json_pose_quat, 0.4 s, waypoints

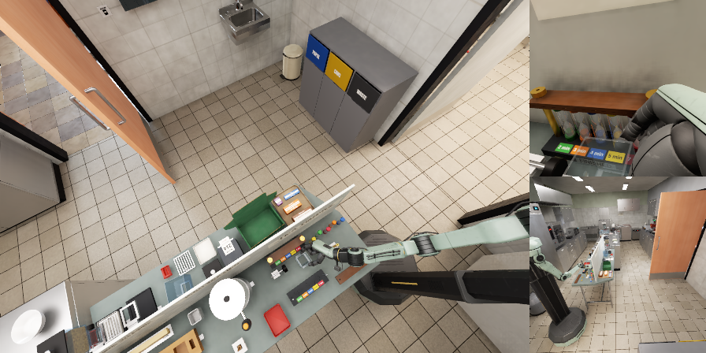R 19 717 95, -36 59 -72, 85 52 0, 31, tips 19 20 149, 19 89 150, 8 52 84, -13 49 75. Base. Camera -69 895 1353, 42 3 -91, -1 -100 -4
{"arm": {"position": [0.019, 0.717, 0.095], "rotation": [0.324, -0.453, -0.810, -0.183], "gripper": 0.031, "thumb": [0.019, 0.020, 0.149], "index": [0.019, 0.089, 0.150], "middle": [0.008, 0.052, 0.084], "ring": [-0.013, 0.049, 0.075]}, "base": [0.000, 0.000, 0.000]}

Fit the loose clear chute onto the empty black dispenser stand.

{"arm": {"position": [0.023, 0.700, 0.142], "rotation": [0.329, -0.454, -0.808, -0.181], "gripper": 0.016, "thumb": [0.021, 0.042, 0.145], "index": [0.023, 0.068, 0.146], "middle": [0.008, 0.052, 0.079], "ring": [-0.013, 0.050, 0.071]}}
